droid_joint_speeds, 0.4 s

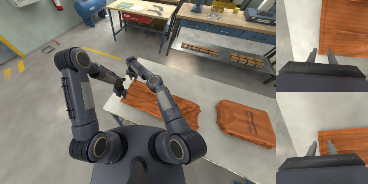R joints -15 98 45 17 -68 83 -123, 645 47 843, -2 -4 -100, -42 -90 4, 37. L joints -7 52 -3 104 -33 30 10, 449 140 842, -2 -3 -100, -42 -91 4, 37. Torso joints 580. Base. Head 0 58. Camera 43 1 1579, 53 0 -85, 0 -100 0

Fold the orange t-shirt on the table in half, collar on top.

[-0.16, 0.26, 0.22, -0.51, -0.23, 0.09, -0.24, 0.66, 0.13, 0.13, 0.05, -0.07, 0.02, -0.06, -0.09, 0.66, 0.004, 0.000, 0.000, 0.000, 0.00, 0.00]
